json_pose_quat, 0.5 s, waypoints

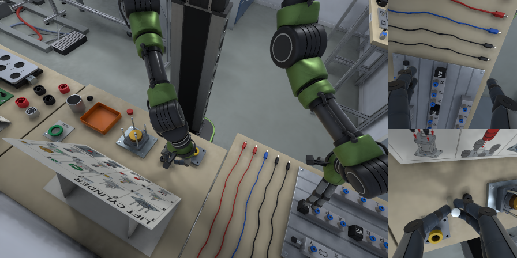R 510 153 61, -2 -19 -98, -11 -98 19, 6, tips 0 -12 144, 12 10 146, -12 13 146. L 442 594 139, 0 0 -100, -100 0 0, 126, tips 0 75 145, 12 -74 147, -12 -74 147. Base. Camera 807 267 726, -56 -12 -82, -35 93 10
{"right": {"position": [0.510, 0.153, 0.061], "rotation": [0.098, 0.994, -0.055, -0.005], "gripper": 0.006, "thumb": [0.000, -0.012, 0.144], "index": [0.012, 0.010, 0.146], "middle": [-0.012, 0.013, 0.146]}, "left": {"position": [0.442, 0.594, 0.139], "rotation": [0.002, 0.707, -0.707, 0.000], "gripper": 0.126, "thumb": [0.000, 0.075, 0.145], "index": [0.012, -0.074, 0.147], "middle": [-0.012, -0.074, 0.147]}, "base": [0.000, 0.000, 0.000]}

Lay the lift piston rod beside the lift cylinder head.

{"right": {"position": [0.510, 0.153, 0.070], "rotation": [0.096, 0.994, -0.048, -0.004], "gripper": 0.014, "thumb": [0.000, -0.016, 0.144], "index": [0.012, 0.014, 0.147], "middle": [-0.012, 0.017, 0.146]}, "left": {"position": [0.441, 0.593, 0.140]}}
